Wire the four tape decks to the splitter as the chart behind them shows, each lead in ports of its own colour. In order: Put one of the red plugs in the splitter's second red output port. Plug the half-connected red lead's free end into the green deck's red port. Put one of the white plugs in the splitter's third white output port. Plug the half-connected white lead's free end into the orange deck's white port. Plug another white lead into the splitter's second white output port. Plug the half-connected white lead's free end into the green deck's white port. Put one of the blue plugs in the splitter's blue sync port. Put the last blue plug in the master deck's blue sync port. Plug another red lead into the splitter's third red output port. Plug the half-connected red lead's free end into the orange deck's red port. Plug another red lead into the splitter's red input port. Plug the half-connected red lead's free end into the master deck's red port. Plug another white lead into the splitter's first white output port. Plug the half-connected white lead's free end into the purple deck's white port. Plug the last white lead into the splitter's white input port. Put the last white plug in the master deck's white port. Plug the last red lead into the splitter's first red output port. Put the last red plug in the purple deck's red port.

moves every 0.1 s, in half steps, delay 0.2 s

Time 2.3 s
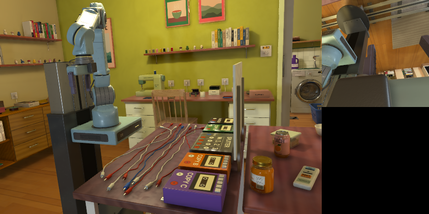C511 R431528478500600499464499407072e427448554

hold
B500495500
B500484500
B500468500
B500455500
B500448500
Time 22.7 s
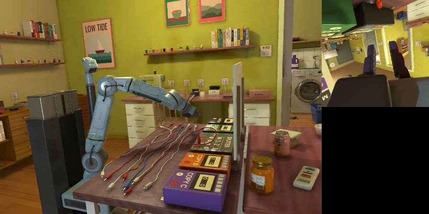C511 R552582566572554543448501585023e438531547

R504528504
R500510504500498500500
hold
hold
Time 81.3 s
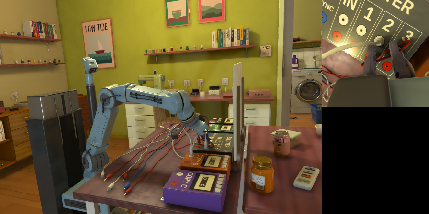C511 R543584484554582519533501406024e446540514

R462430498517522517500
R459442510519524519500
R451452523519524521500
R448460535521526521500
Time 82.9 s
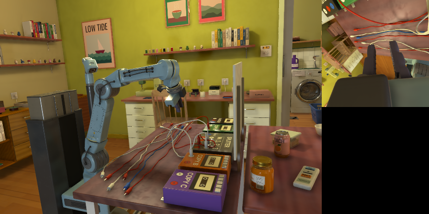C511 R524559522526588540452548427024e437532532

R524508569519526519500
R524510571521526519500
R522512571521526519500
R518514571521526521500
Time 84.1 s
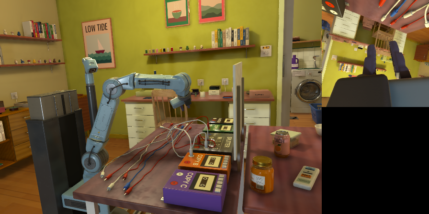C511 R535568566521574564408536488024e444533542

R498534564519524521500
R499540562519524521500
R501548558519526519500
R501554546519526519500
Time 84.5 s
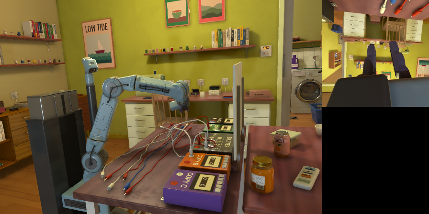C511 R535575580523567571403522511024e442533546

R502560532519524519500
R505558518515518513500
R503544512508510508500
R500524506504504504500
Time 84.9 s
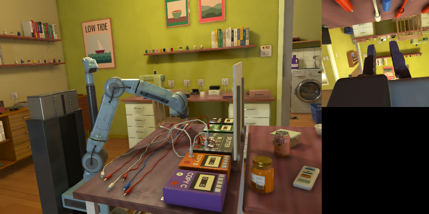C511 R535589591528559576406503533024e444533548

R500510502
hold
hold
R507510516500500500494
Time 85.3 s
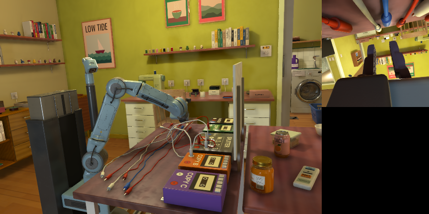C511 R536593592529557577407500536024e446534548

R512522531
R512532535
R507532524500498500500
R505526514
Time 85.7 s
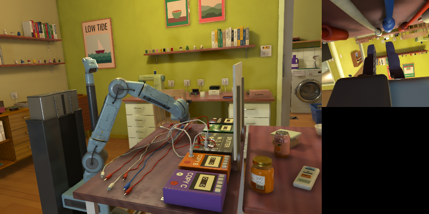C511 R537596596529557577407500536018e448535549

R502518506500500500482
R498508502
R496504502
hold
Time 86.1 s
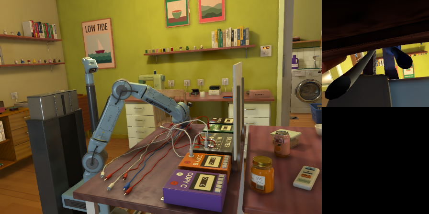C511 R538601599529557577406500535012e452537550

hold
hold
R500486500498500500500
R502466498496498500500
R506448496484492499500
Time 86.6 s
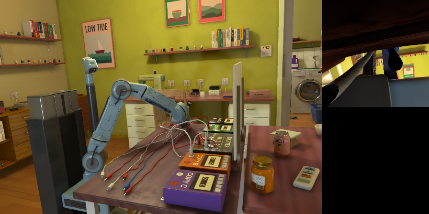C511 R538601599529557577406500535011e451536550

R510442491472488498500
R509440481466486498500
R506446472464486498500
R506450464464486498500
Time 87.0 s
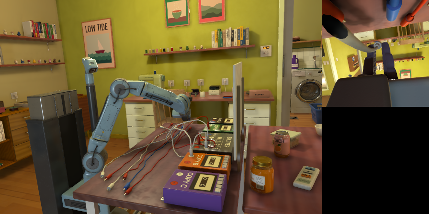C511 R539591598526566571405504530011e449535551

R506454460464484498500
R508458456464484498500
R506460456464486498500
R507462454464486498500
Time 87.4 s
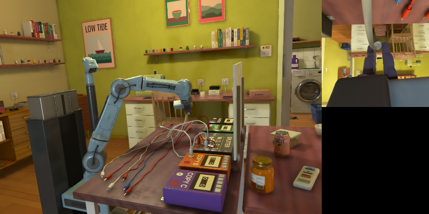C511 R540580591520582554402512517011e450536553

R513464451462484498500
R517468451462484498500
R521472451464484498500
R527478450464484496500
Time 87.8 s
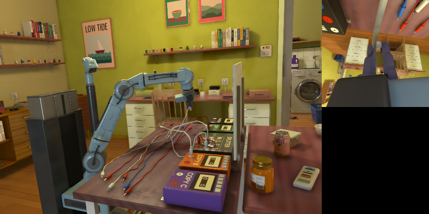C511 R542573582517592535401516505011e454538555

R533484450464486496500
R535488452464486498500
R540492454464484498500
R542496454464484498500
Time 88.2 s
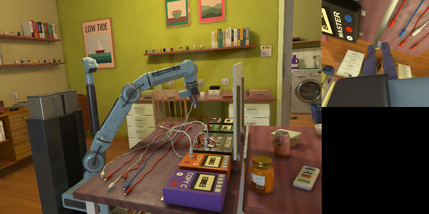C511 R547566570516598507402517487011e463544557

R544498454462486498500
R542506456462486498500
R538514458464486498500
R530526466466486498500
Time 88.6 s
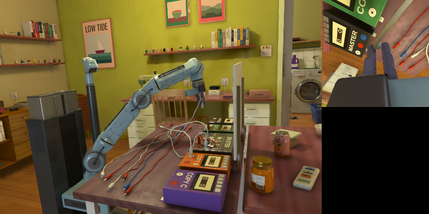C511 R556565560518597482405513472011e476554560

R521540479468486498500
R510550491472488496500
R502558498474488497500
R498554504482492499500
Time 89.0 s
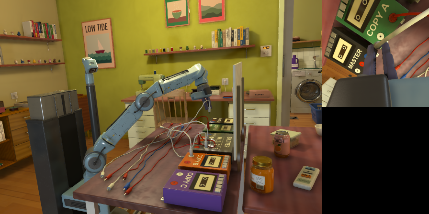C511 R563570552522589460408505460011e477555563

R498542502492496498500
R498526502
hold
hold
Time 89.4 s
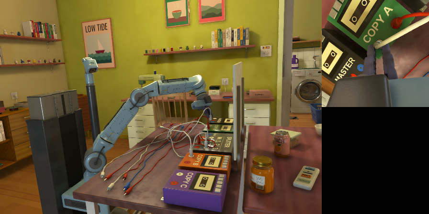C511 R563581552526582450411500454011e471550565

hold
R500506498
R498510498
R498512500
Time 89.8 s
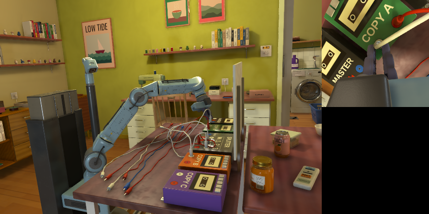C511 R563582552526582450411500454011e470550565

R500514500
R500524500
R500532500500500502500
R502540498500502506500
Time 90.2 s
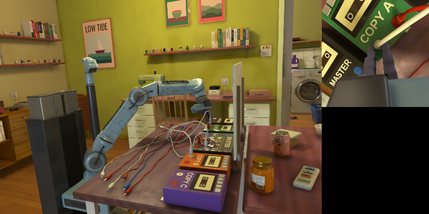C511 R563585552527582450411501454011e470549565

R500540498502502506500
R500534496
R502530496
R500514496504502504500
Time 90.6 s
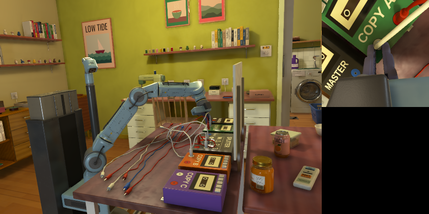C511 R563588553527582449411500454011e470550565

R500500496502502502500
R500496496502500500500
hold
hold
